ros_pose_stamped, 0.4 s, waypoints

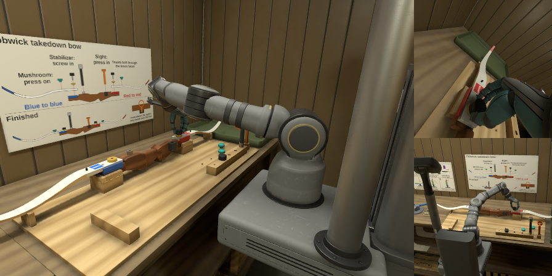R 587 -201 116, 1 0 -100, -22 -97 -1, 26, tips 13 19 104, 21 57 105, 4 58 106. Base. Camera -30 578 388, 50 -82 -29, -85 -53 3
pose: {position: {x: 0.5867, y: -0.2008, z: 0.1158}, orientation: {x: -0.994, y: 0.113, z: -0.004, w: 0.002}}
gripper: {position: 0.0256}
thumb: {thumb_x: 0.0127, thumb_y: 0.0191, thumb_z: 0.1045}
index: {index_x: 0.0208, index_y: 0.0567, index_z: 0.1052}
middle: {middle_x: 0.0044, middle_y: 0.0578, middle_z: 0.1055}
base: {forward: 0.0000, left: 0.0000, turn_left: 0.000}

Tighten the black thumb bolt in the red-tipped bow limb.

pose: {position: {x: 0.5857, y: -0.2002, z: 0.1148}, orientation: {x: -1.000, y: -0.023, z: 0.000, w: 0.001}}
gripper: {position: 0.0326}
thumb: {thumb_x: 0.0137, thumb_y: 0.0155, thumb_z: 0.1046}
index: {index_x: 0.0212, index_y: 0.0617, index_z: 0.1053}
middle: {middle_x: 0.0044, middle_y: 0.0617, middle_z: 0.1056}
base: {forward: 0.0001, left: 0.0000, turn_left: 0.000}
